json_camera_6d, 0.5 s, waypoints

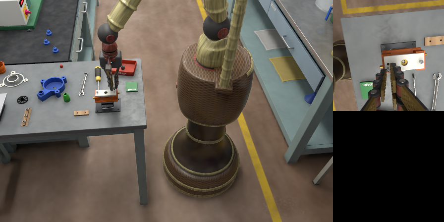R -245 -123 1456, -4 67 74, -100 2 -7, 7. Base. Camera 1974, 2 -67 -74
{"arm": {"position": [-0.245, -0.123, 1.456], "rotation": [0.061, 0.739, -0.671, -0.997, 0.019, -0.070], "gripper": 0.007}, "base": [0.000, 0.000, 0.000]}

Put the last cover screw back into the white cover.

{"arm": {"position": [-0.244, -0.119, 1.455], "rotation": [0.062, 0.734, -0.676, -0.996, -0.002, -0.093], "gripper": 0.000}, "base": [0.000, 0.000, 0.000]}
